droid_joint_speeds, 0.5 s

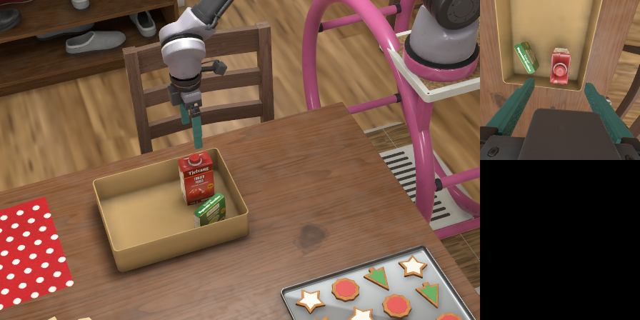R joints 94 45 7 89 -21 54 -11, 225 -739 223, 1 0 -100, -100 -3 -1, 80. Camera 1558 -1057 1454, -68 22 -70, 34 94 -3

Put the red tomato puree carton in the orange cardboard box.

[0.00, -0.01, 0.00, 0.00, 0.00, 0.01, 0.00, 0.00]
